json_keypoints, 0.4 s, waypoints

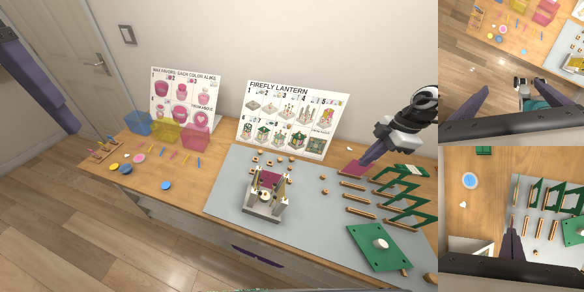R 472 -562 105, 0 0 -100, -93 37 0, 1. L 331 290 403, 0 0 -100, 18 -98 0, 128. Base. Camera 151 -3 543, 70 -3 -72, -4 -100 0
{"right": {"points": [472.5, -562.1, 225.1, 481.9, -566.3, 105.1, 462.5, -558.5, 105.1]}, "left": {"points": [331.1, 290.0, 523.2, 344.2, 217.5, 403.0, 317.2, 363.0, 403.4]}, "base": [0.0, 0.0, 0.000]}

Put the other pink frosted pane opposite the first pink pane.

{"right": {"points": [464.8, -538.9, 289.9, 473.8, -542.9, 169.9, 455.3, -535.4, 170.0]}}
